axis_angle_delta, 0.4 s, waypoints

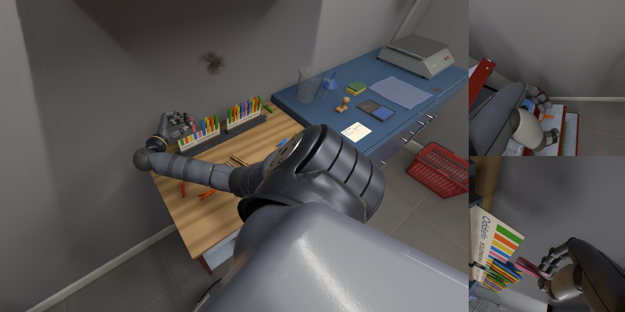R 528 -448 169, -40 -92 -4, 91 -40 4, 9, tips 14 34 124, 24 57 125, 6 58 125, -10 42 56, -22 41 51. L 551 350 211, 0 0 -100, -98 -19 0, 36, tips 15 -21 124, 24 -72 125, 6 -73 125, -10 -40 66, -21 -39 60. Base. Head -58 52. Camera 90 -64 663, 33 -53 -79, -85 -53 0

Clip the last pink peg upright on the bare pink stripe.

right position: -0.9 -1.9 -1.9; gripper: 0.0; thumb: 0.4 2.5 -1.0; index: -0.3 -1.3 -0.5; middle: -0.1 -1.1 -0.6; ring: 0.0 -0.1 0.0; little: 0.1 -0.1 0.0
left position: 0.0 0.0 0.0; gripper: 3.6; thumb: 0.0 0.1 0.0; index: 0.0 0.0 0.0; middle: 0.0 0.0 0.0; ring: 0.0 0.0 0.0; little: 0.0 0.0 0.0
base: 0.0 0.0 0.0
